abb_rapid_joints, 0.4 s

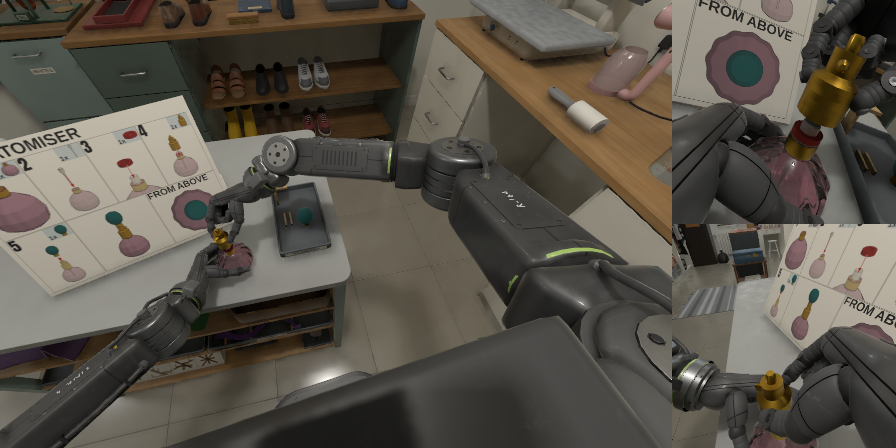R joints 72 19 -88 80 120 -44 -2, 460 116 120, -59 39 -70, 55 84 1, 13, tips 13 22 104, 13 57 105, 6 38 53, -9 35 47, -18 35 43. L joints 8 52 -48 119 -17 -28 135, 459 115 35, 33 -82 -47, -93 -38 0, 67, tips 14 2 104, 18 -76 106, 4 -80 105, -10 -79 102, -23 -75 92. Torso joints 729. Base. Camera 122 -19 568, 55 -16 -82, -28 -96 0
T_ROB_R: MoveAbsJ [72.0,18.7,-87.8,80.0,120.3,-44.4,-1.7], vmax, fine, tool0;
T_ROB_R: g_MoveTo 12.8;
T_ROB_R: Set_thumb [13.2,22.3,104.4];
T_ROB_R: Set_index [12.5,57.1,105.1];
T_ROB_R: Set_middle [5.7,38.3,52.5];
T_ROB_R: Set_ring [-8.8,35.5,47.4];
T_ROB_R: Set_little [-18.2,34.9,43.1];
T_ROB_L: MoveAbsJ [7.6,52.5,-47.7,119.2,-17.3,-27.5,135.2], vmax, fine, tool0;
T_ROB_L: g_MoveTo 67.1;
T_ROB_L: Set_thumb [13.6,1.7,104.4];
T_ROB_L: Set_index [18.1,-75.7,105.6];
T_ROB_L: Set_middle [3.5,-80.4,105.5];
T_ROB_L: Set_ring [-9.8,-78.6,102.2];
T_ROB_L: Set_little [-22.9,-74.8,91.7];
Set_torso [728.8];
Set_base [0.0,0.0,0.0];

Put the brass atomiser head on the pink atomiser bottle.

T_ROB_R: MoveAbsJ [72.0,18.6,-87.6,79.6,120.5,-44.7,-1.9], vmax, fine, tool0;
T_ROB_R: g_MoveTo 0.2;
T_ROB_R: Set_thumb [15.6,46.3,95.8];
T_ROB_R: Set_index [16.6,33.0,95.8];
T_ROB_R: Set_middle [5.7,37.9,52.9];
T_ROB_R: Set_ring [-8.8,36.5,46.4];
T_ROB_R: Set_little [-17.8,34.9,43.0];
T_ROB_L: MoveAbsJ [7.6,52.5,-47.8,119.1,-17.2,-27.5,135.2], vmax, fine, tool0;
T_ROB_L: g_MoveTo 52.5;
T_ROB_L: Set_thumb [11.8,-23.4,104.4];
T_ROB_L: Set_index [17.0,-61.8,105.6];
T_ROB_L: Set_middle [3.5,-71.7,105.4];
T_ROB_L: Set_ring [-9.0,-73.7,102.4];
T_ROB_L: Set_little [-22.8,-74.8,92.1];
Set_base [0.0,-0.1,0.0];
